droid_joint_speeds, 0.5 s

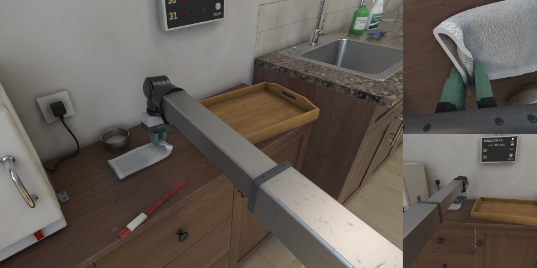R joints 5 94 322 332 8 -95 -4, 1126 -73 27, 0 14 -99, 0 99 14, 16. Camera 487 239 530, 65 -50 -57, -63 -78 -3

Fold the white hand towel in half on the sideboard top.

[0.01, 0.06, 0.006, 0.006, -0.01, -0.08, -0.19, 0.66]
